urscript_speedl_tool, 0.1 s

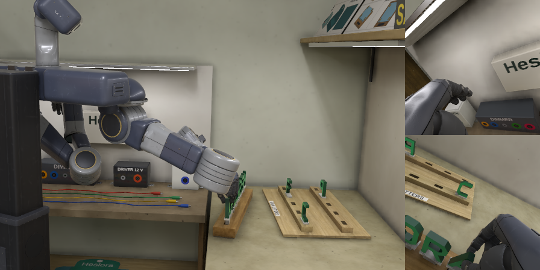R 92 470 1398, 12 98 17, 98 -8 -19, 1, tips 15 35 124, 16 58 125, 7 44 67, -10 42 59, -22 40 53. L -476 281 1695, -4 92 39, 48 36 -80, 96, tips 15 12 123, 21 -106 124, 4 -106 125, -13 -107 122, -28 -104 102. Base. Camera 1462, 1 19 98, 100 -3 0

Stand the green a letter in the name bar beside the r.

speedl(in_tool([-0.006, 0.006, 0.002, 0.12, 0.03, 0.12]), a=5) # right
rq_move(255) # right
set_thumb([0.000, 0.000, 0.000]) # right
set_index([0.000, 0.000, 0.000]) # right
set_middle([0.000, 0.000, 0.000]) # right
set_ring([0.000, 0.000, 0.000]) # right
set_little([0.000, 0.000, 0.000]) # right
speedl(in_tool([0.000, 0.000, 0.000, 0.00, 0.00, 0.00]), a=5) # left
rq_move(0) # left
set_thumb([0.000, 0.000, 0.000]) # left
set_index([0.000, 0.000, 0.000]) # left
set_middle([0.000, 0.000, 0.000]) # left
set_ring([0.000, 0.000, 0.000]) # left
set_little([0.000, 0.000, 0.000]) # left
set_base([0.000, 0.000, 0.00])
